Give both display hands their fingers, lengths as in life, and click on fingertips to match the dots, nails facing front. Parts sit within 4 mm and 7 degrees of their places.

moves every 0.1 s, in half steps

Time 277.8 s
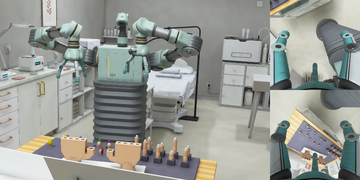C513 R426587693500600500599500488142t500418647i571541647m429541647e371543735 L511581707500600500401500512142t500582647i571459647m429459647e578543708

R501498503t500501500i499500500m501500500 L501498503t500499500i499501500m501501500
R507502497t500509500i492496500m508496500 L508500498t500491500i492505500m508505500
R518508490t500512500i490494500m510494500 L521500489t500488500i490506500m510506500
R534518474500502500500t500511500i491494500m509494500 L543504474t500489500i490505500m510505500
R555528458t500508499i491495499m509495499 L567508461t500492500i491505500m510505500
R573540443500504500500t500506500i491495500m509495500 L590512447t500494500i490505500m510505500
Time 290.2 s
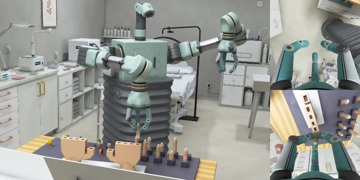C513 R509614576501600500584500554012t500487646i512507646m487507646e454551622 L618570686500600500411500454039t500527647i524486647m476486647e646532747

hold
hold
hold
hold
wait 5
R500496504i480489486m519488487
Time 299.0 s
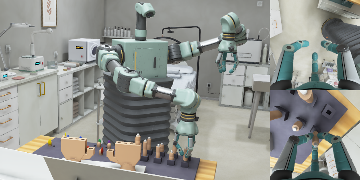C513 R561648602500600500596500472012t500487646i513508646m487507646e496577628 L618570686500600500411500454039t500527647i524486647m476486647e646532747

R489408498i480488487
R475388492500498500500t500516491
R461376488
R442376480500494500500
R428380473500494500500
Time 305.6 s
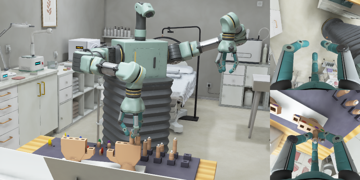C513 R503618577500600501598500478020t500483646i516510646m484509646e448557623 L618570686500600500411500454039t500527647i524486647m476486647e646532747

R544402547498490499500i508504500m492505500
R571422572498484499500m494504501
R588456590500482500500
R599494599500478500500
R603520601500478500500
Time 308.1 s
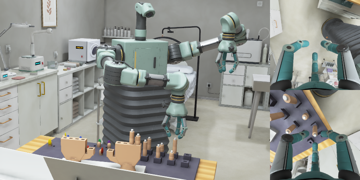C513 R552636625500600500599500513038t500473646i524514646m476514647e482568623 L618570686500600500411500454039t500527647i524486647m476486647e646532747

R496498500
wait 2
R496520500t500505500i497498500m504497500
R497542501
R497564501t500505500i497498500m505497500
R497568501t500505500i497498500m505497500
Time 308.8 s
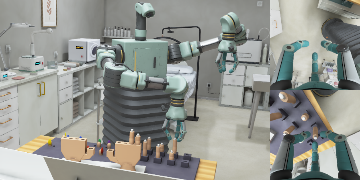C513 R552641624500600500599500513030t500478646i521512646m480511647e482572623 L618570686500600500411500454039t500527647i524486647m476486647e646532747

R497558501t500505500i497498500m505497500
R497542501t500505500i497498500m505497500
Rt500505500i496498500m505497500
Rt500505500m505497500
Rt500505500i496498500m505497499
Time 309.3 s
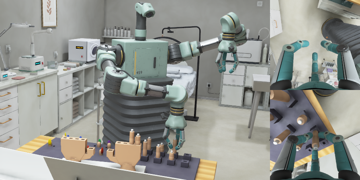C513 R552649624500600500599500513017t500485647i516510646m487508647e482577624 L618570686500600500411500454039t500527647i524486647m476486647e646532747

Rt500499500i496498500m501500499
Rt500504498i496497498m506497497
R497496501t500513493i486491491m517490490
R497482501t500518490i481489487m522487485
R497462501t500517491m521488486
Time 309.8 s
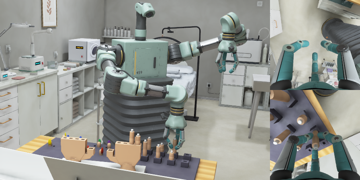C513 R552649624500600500599500513012t500487646i515508646m489506646e482577624 L618570686500600500411500454039t500527647i524486647m476486647e646532747

R493430500m520488487
R487404499i481490489
R467384492501498498500
R449374484501496498500
R423380473500496500500
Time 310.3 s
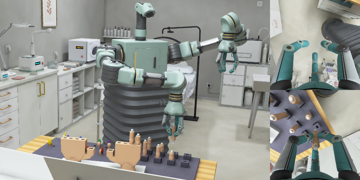C513 R549631623500600500599500514012t500487646i514508646m489506646e478566622 L618570686500600500411500454039t500527647i524486647m476486647e646532747

R404390466500496500500
R388408461500496500500
R380420459500494500500
R372434457
R369444454502494501500
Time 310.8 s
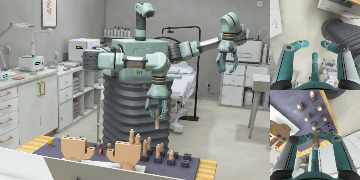C513 R527613615501600500598499517012t500487646i514508646m489506646e457553622 L618570686500600500411500454039t500527647i524486647m476486647e646532747

R364454454
R364460451502494501500
R361468452
R361474452499494502500
R361480452
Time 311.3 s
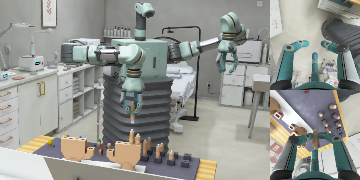C513 R500605605500600501598499521012t500487646i514508646m489506646e433549628 L618570686500600500411500454039t500527647i524486647m476486647e646532747

R359484451499494502500
R359488451
R359492451500494500500
R361496452
R362502450500496500500
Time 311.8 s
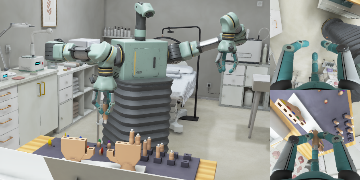C513 R472603595500600500597499524012t500487646i514508646m489506646e415549637 L618570686500600500411500454039t500527647i524486647m476486647e646532747

R369508454499496502500
R380514459
R406524470
R433532479
R462536489e492512505
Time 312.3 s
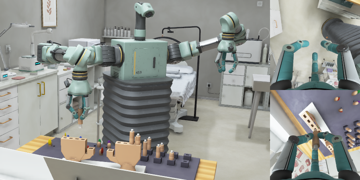C513 R449607587500600500597500526012t500487646i514508646m489506646e406552643 L617570686500600500411500454039t500527647i524486647m476486647e646532747

R484532495e501508498
R497520501e505500496
hold
R502500504498500499500
hold
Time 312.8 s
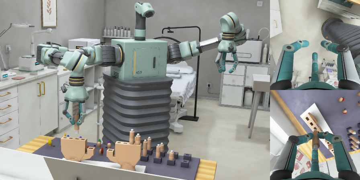C513 R447612586500600500597500526012t500487646i514508646m489506646e405553643 L617570686500600500411500454039t500527647i524486647m476486647e646532747

hold
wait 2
R501496503
Ri481489488m519487487
hold
hold
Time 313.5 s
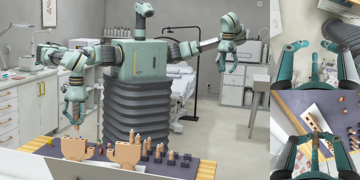C513 R447612586500600500597500526012t500487646i514508646m489506646e405553643 L617570686500600500411500454039t500527647i524486647m476486647e646532747

hold
hold
R504496505
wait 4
R502508501
R500520500502500501500
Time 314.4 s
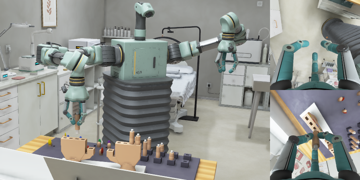C513 R448613586500600500597500526012t500487646i514508646m489506646e405553643 L617570686500600500411500454039t500527647i524486647m476486647e646532747

R501526498502502501500
R500526500
R499520502
R501518503
R500514504
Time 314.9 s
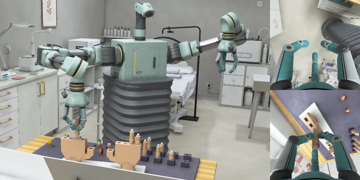C513 R448618585500600501597500525012t500487646i514508646m489506646e406555642 L617570686500600500411500454039t500527647i524486647m476486647e646532747

R500512504
Ri479488487m520486486
Rt500519490i477487485m523485484
R501504503t500521488i475486482m525484481
Rt500522487i474485481m527483480
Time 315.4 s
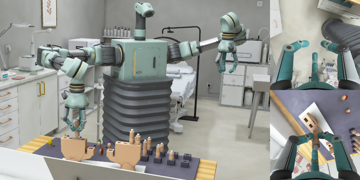C513 R448619585500600500597500525011t500487646i514508645m489506646e406555642 L618570686500600500411500454039t500527647i524486647m476486647e646532747

hold
hold
R498512503
R497522505
R497532505
R495534504
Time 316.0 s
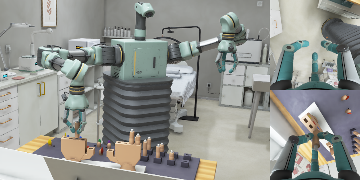C513 R448621585500600500597500525011t500487646i514508645m489506646e406556642 L618570686500600500411500454039t500527647i524486647m476486647e646532747

R495526504
hold
Rm528485479
hold
hold
hold
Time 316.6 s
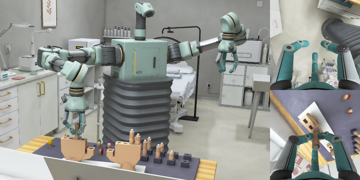C513 R447622585500600500597500525011t500487646i514508645m489506646e406557642 L618570686500600500411500454039t500527647i524486647m476486647e646532747

R500510504t500511494i486492492m515491491
R501502503t500499500i499500500m501500500
R501498503t500499500i501501500m499501500
R501490503t500498500i502501500m498502500
R500468504500498500500t500497500i502502500m497502500
R503438507500494500500t500491500i507504500m491505500
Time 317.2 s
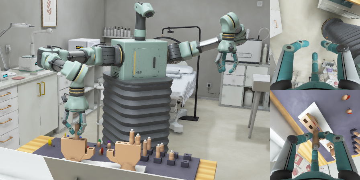C513 R448621585500600501597500525018t500484646i517509645m486507646e406556642 L617570686500600500411500454039t500527647i524486647m476486647e646532747

R514404515498484499500t500489500i510506501m489506500
R529384529498470499500i507504501m492505500
R554390551500452500500i502501501
R577412569500440500500
R596448585500432500500i499500500
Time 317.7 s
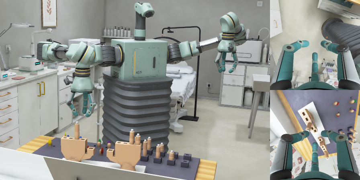C513 R454602591500600500589500546038t500473646i524514647m477513646e406549643 L617570686500600500411500454039t500527647i524486647m476486647e646532747

R606480591500428500500
R607510594500428500500e532490477
R607528594500428500500e543494470
R604542592501428498500e544500468
R602552591501428498500
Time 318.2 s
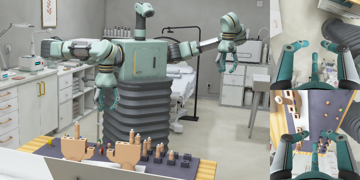C513 R476603609500600499556501583038t500473646i523514646m477513646e412547639 L618570686500600500411500454039t500527647i524486647m476486647e646532747

R598562589503428499500
R598568586501428498500
R594574584501428498500
R591580582501428498500
R585586576500432500500
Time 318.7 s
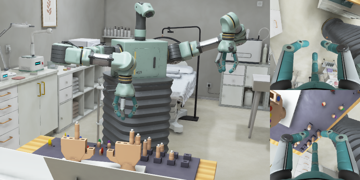C513 R496617626500600500508500600038t500473646i523514646m477513646e426551630 L618570686500600500411500454039t500527647i524486647m476486647e646532747

R578592572500438500500
R563590558501454498500
R548584545501470498500
R528566528e540538487
R512548514498494499500e525524494
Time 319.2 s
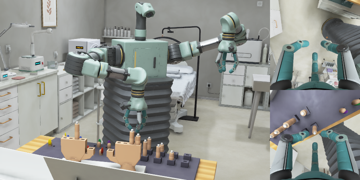C513 R508635637500600500477499597038t500473646i523514646m477513646e441560624 L618570686500600500411500454039t500527647i524486647m476486647e646532747

R501526505
hold
hold
hold
hold
hold
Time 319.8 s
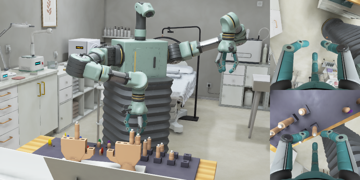C513 R509639637500600500476500597038t500473646i523514646m477513646e442562624 L618570686500600500411500454039t500527647i524486647m476486647e646532747

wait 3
R497498501
hold
hold
R497518501t500504500i496497500m504498500
R499536502
R499554502
R500556500t500504500i496498500m504498500
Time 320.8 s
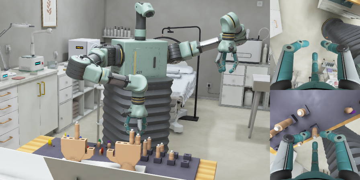C513 R509643637500600500476500597030t500477646i520511646m480512646e443564624 L618570686500600500411500454039t500527647i524486647m476486647e646532747

R497548501i496498500m504498500
R499534502t500504500i496498500m504498500
R499518502t500504500i496498500m504498500
Ri496498500m504498500
Rt500504500i496498500m504498500
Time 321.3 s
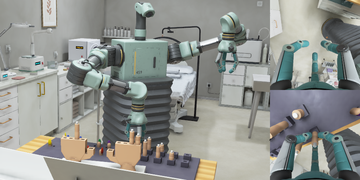C513 R509651637500600500476500597019t500482646i515509647m485509646e443569624 L618570686500600500411500454039t500527647i524486647m476486647e646532747

Rt500504500i496497500m504497500
Ri500499500m499500500
R499496502t500503499i494496497m506496497
R497484501t500512494i483490489m517490489
R496464502t500519489i475486482m525485482
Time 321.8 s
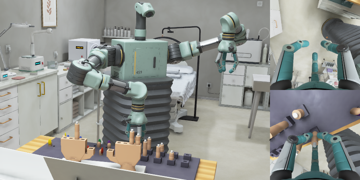C513 R509650637500600500476500597013t500485646i513507646m487507646e443569624 L618570686500600500411500454039t500527647i524486647m476486647e646532747

R493434503t500515492i480489487m520489487
R486410503
R470390503500498500500
R452380499500496500500
R432378492
